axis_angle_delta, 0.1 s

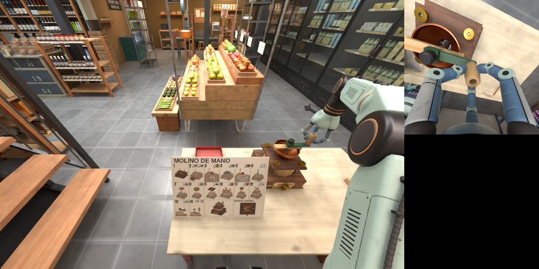R 529 -310 281, 7 -3 -100, -17 -98 2, 22, tips 0 -18 145, 16 10 145, -18 10 146. Base. Head 0 41. Camera 59 210 717, 75 0 -66, 0 -100 0

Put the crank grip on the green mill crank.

position: 0.0 0.0 -0.3; gripper: 0.7; thumb: 0.0 2.5 -1.5; index: -3.2 -1.9 -2.5; middle: 3.3 -2.0 -2.5
